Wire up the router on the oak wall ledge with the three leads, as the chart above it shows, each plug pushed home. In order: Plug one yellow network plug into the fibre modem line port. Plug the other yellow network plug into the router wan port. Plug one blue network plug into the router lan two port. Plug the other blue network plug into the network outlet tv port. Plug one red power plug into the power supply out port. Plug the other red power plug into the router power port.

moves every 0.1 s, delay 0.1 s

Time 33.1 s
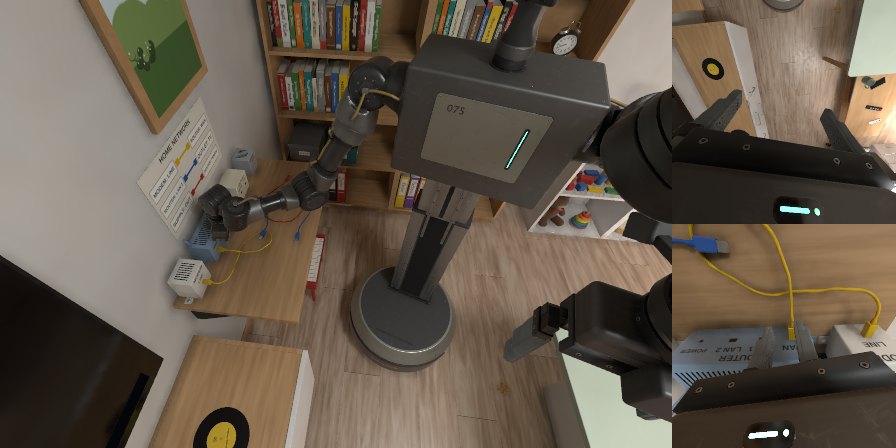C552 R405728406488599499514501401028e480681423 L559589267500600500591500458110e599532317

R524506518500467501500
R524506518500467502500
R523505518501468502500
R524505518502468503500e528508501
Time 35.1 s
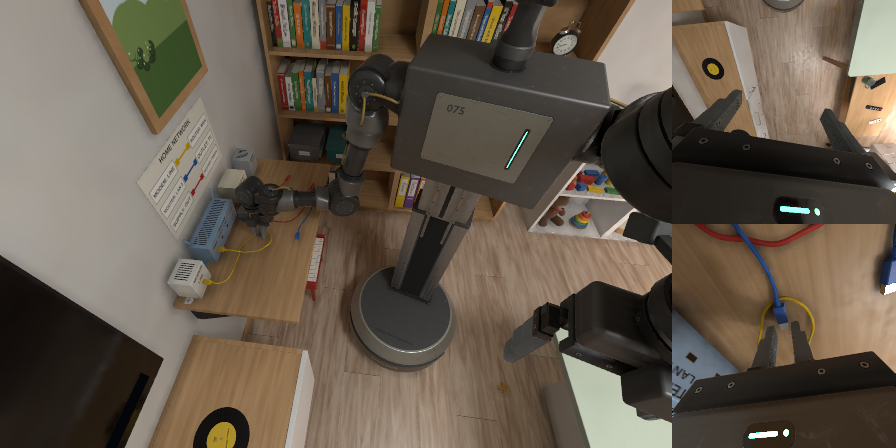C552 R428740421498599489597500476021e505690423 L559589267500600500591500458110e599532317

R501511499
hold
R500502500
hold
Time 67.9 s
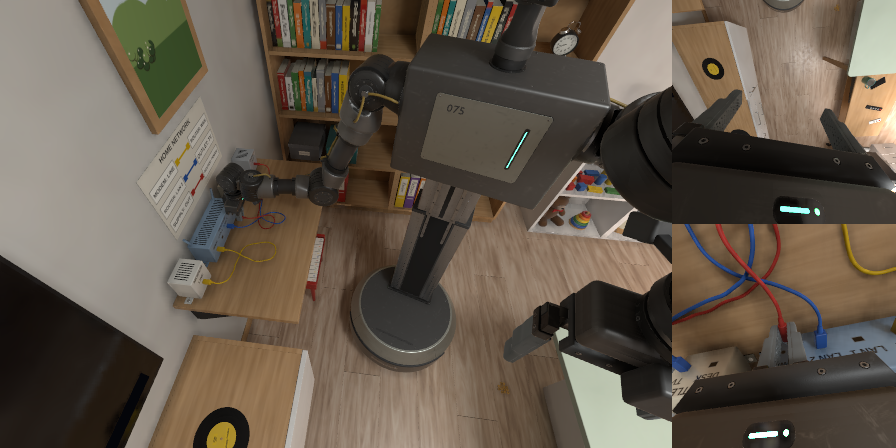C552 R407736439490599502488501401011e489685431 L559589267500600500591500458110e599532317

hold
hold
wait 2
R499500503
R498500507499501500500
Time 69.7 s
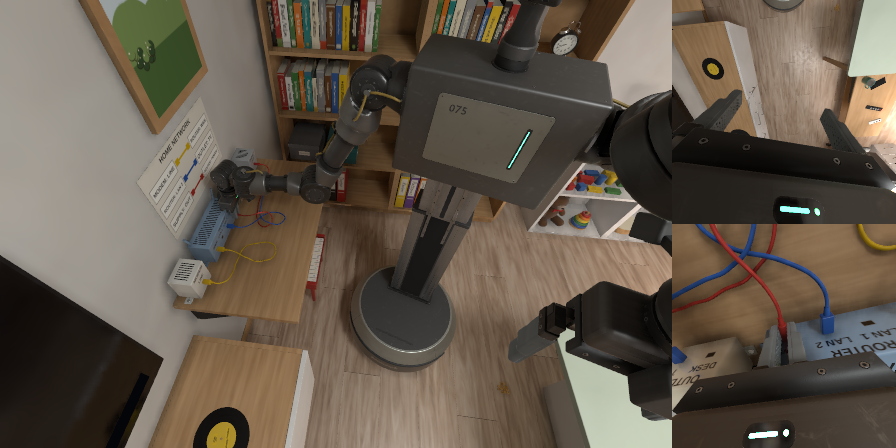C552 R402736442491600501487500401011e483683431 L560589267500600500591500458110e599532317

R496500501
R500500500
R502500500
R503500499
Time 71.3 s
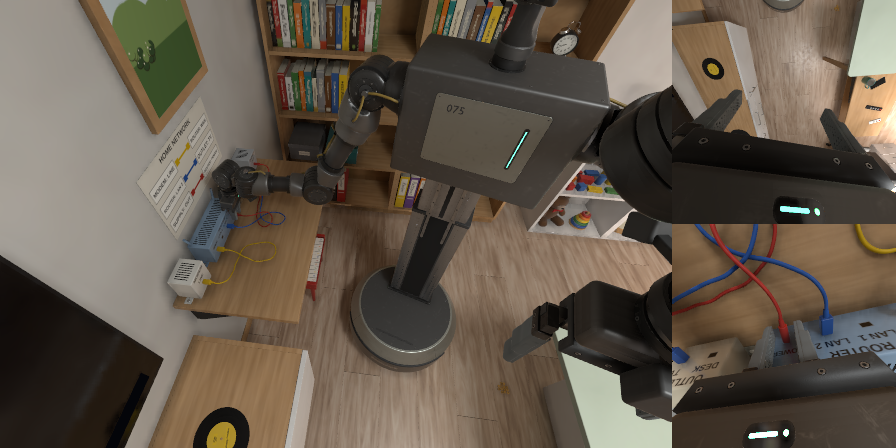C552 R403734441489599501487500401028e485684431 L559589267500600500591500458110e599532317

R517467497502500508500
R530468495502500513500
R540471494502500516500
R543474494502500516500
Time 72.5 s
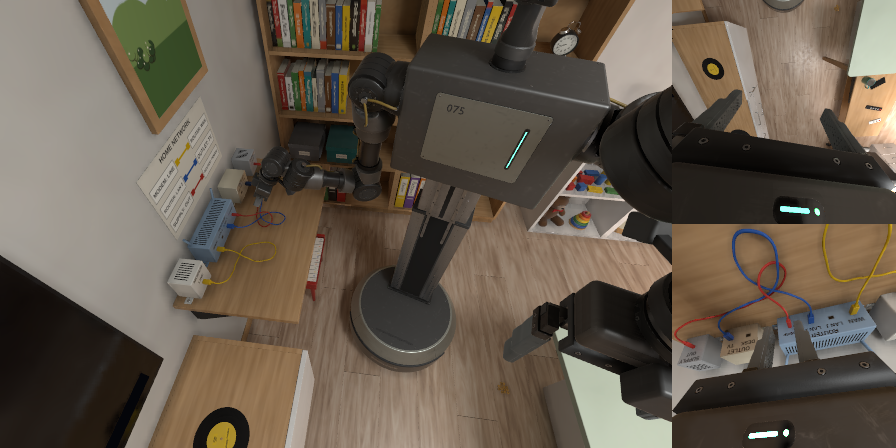C552 R428712439455589505487499401028e524690440 L559589267500600500591500458110e599532317

hold
hold
hold
hold
hold
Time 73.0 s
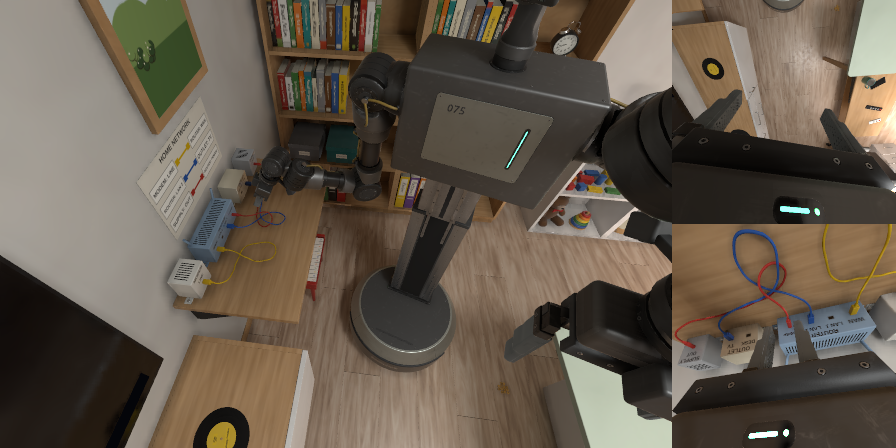C552 R428712439455589505488500401028e524690440 L559589267500600500591500458110e599532317

hold
hold
hold
hold
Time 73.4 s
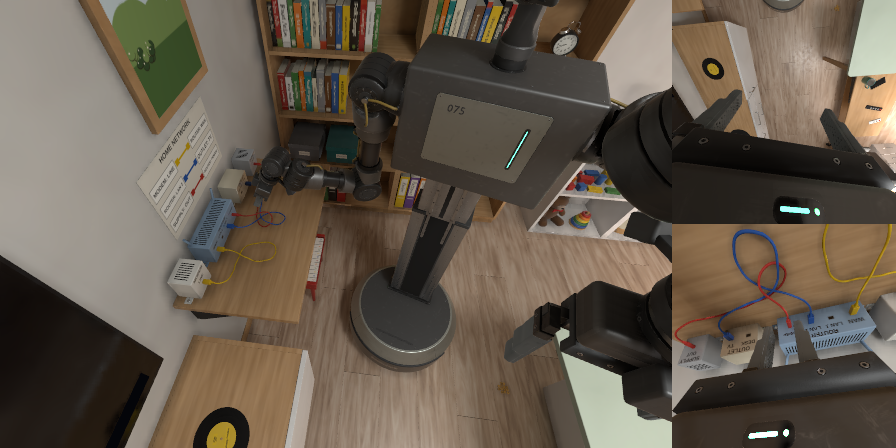C552 R428712439455589505488500401028e524690440 L559589267500600500591500458110e599532317

hold
hold
hold
hold
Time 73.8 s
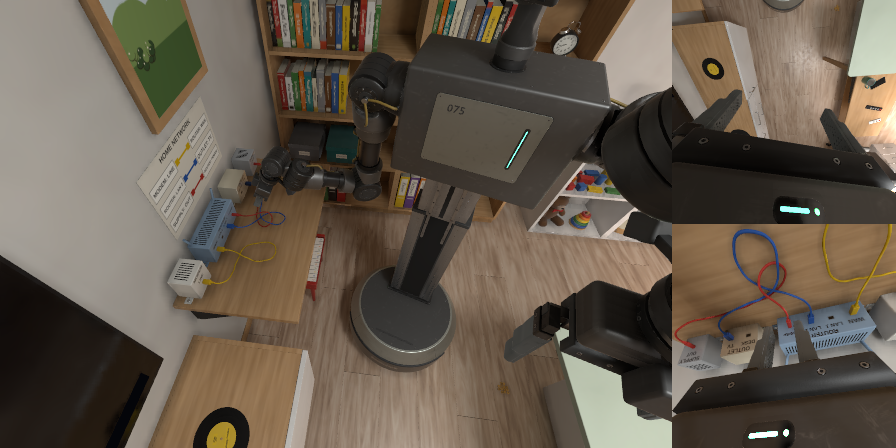C552 R428712439455589505488500401028e524690440 L559589267500600500591500458110e599532317

done
